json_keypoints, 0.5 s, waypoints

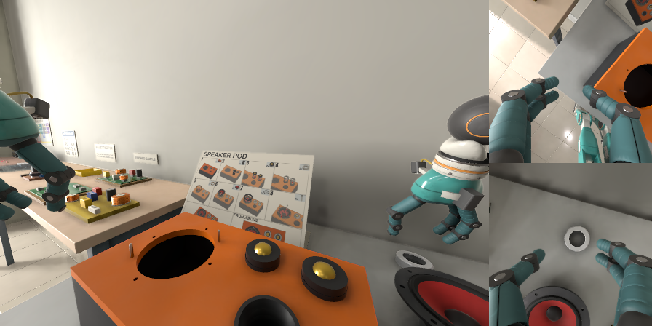R 555 -330 98, 33 -4 -94, -8 -100 2, 75, tips 0 -46 145, 12 46 147, -12 46 147. L 388 325 205, 29 7 -95, 22 -97 0, 35, tips 0 27 146, 12 -25 147, -12 -25 147. Base. Camera 200 9 293, 98 9 -15, 10 -100 0
{"right": {"points": [516.1, -325.3, 211.5, 559.0, -282.8, 97.4, 551.6, -377.5, 99.0], "thumb": [0.0, -46.5, 145.1], "index": [11.5, 45.6, 146.7], "middle": [-11.5, 45.6, 146.7]}, "left": {"points": [352.9, 316.7, 319.2, 393.8, 298.4, 204.6, 381.6, 351.7, 204.8], "thumb": [0.0, 26.8, 145.8], "index": [11.5, -24.9, 146.7], "middle": [-11.5, -25.1, 146.8]}, "base": [0.0, 0.0, 0.000]}

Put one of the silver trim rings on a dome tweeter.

{"right": {"points": [522.1, -339.2, 206.9, 567.4, -297.8, 93.3, 557.2, -392.9, 94.8], "thumb": [0.0, -46.8, 145.1], "index": [11.5, 46.2, 146.7], "middle": [-11.5, 46.0, 146.7]}, "left": {"points": [352.9, 316.7, 319.0, 393.8, 298.6, 204.3, 381.6, 351.6, 204.5], "thumb": [0.0, 26.9, 145.5], "index": [11.5, -25.6, 146.5], "middle": [-11.5, -25.4, 146.8]}, "base": [0.0, 0.1, 0.000]}
